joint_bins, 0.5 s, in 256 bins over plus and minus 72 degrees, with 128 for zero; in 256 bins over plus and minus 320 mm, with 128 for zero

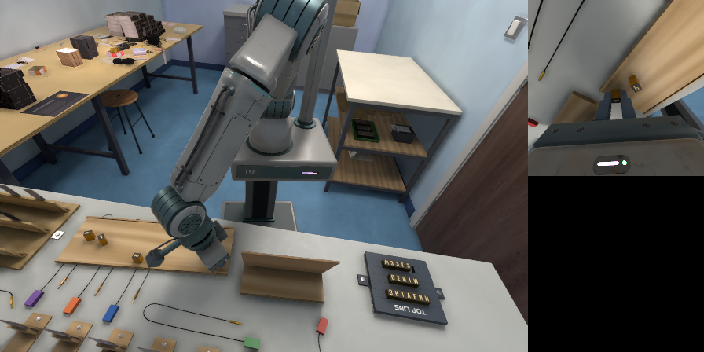R joints 0 43 -31 107 34 55 3, 478 -148 836, -16 22 -96, -81 -58 0, 16. Torso joints 495. Base. Camera 793 -91 1381, -74 8 -66, 6 100 6

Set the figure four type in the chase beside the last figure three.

127 124 126 128 125 132 130 1 128 128 128 128
